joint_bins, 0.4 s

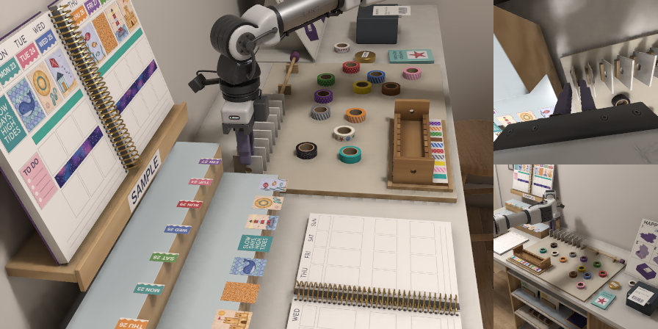R joints 10 89 -97 64 -88 83 -136, 838 241 68, 0 -1 -100, 17 -99 0, 16. Torso joints 648. Camera 442 1105 647, 35 -77 -53, -93 -37 -8

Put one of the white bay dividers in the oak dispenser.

128 127 127 127 127 127 128 38 128
